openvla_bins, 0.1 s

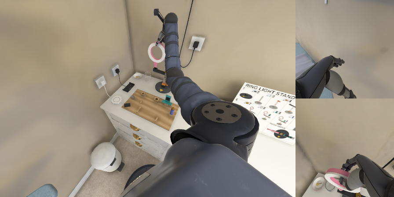R 78 -418 747, -45 38 81, 51 -63 58, 16, tips 15 30 124, 24 61 125, 6 61 125, -10 42 56, -22 42 51. L -625 279 124, -35 -14 93, 89 -34 29, 96, tips 15 12 123, 21 -106 124, 4 -106 125, -13 -107 122, -28 -104 102. Base. Head -42 49. Camera 704, 0 -65 -76

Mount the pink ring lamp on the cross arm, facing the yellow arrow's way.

128 129 128 128 128 128 2 128 128 128 128 128 128 128 128 128 128 128 128 128 128 128 128 128 128 128 128 128 255 128 128 128 128 128 128 128 128 128 128 128 128 128 128 128 128 128 128 128 128
